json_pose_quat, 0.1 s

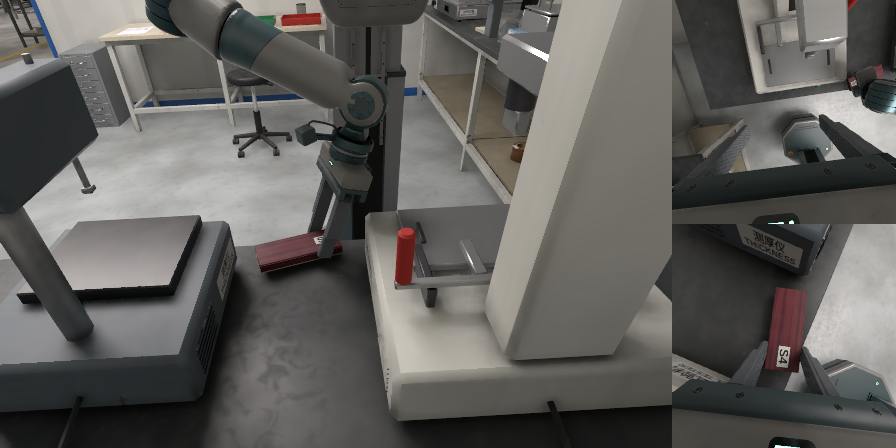R 633 -160 29, 9 -33 -94, -96 -27 0, 59. L 601 175 365, 0 0 -100, 0 -100 0, 128. Camera 1208 -134 474, -81 1 -58, 4 100 -4
{"right": {"position": [0.633, -0.160, 0.029], "rotation": [0.104, 0.786, -0.595, 0.137], "gripper": 0.059}, "left": {"position": [0.601, 0.175, 0.365], "rotation": [0.000, -1.000, 0.000, 0.001], "gripper": 0.128}}

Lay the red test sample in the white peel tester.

{"right": {"position": [0.632, -0.160, 0.089], "rotation": [0.117, 0.722, -0.670, 0.125], "gripper": 0.049}, "left": {"rotation": [0.001, -1.000, 0.000, 0.000]}}
